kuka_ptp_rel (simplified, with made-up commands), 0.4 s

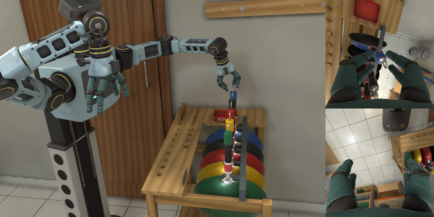R joints 154 60 -118 107 127 -108 -44, 368 -271 494, 0 0 -100, 0 100 0, 112, tips 19 -66 131, 19 66 131, -19 66 131, -19 -66 131. L joints 82 77 -78 93 -110 88 42, 499 506 270, 18 27 -94, 86 42 29, 24, tips 19 20 131, 19 -20 131, -19 -21 131, -19 29 131. Torso joints 737. Base. Camera 947 -973 847, -45 80 -40, 88 46 -8

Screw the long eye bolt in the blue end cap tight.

R: PTP_REL {A1 0.20, A2 0.18, A3 0.06, A4 0.26, A5 0.08, A6 -0.10, A7 0.17}
L: PTP_REL {A1 1.34, A2 -8.43, A3 4.12, A4 -20.72, A5 9.44, A6 8.10, A7 15.65}
L: GRIP(10.8)
L: SET_thumb({thumb_x 0.0, thumb_y -5.5, thumb_z 0.0})
L: SET_index({index_x 0.0, index_y 7.0, index_z 0.0})
L: SET_middle({middle_x 0.0, middle_y 7.2, middle_z -0.4})
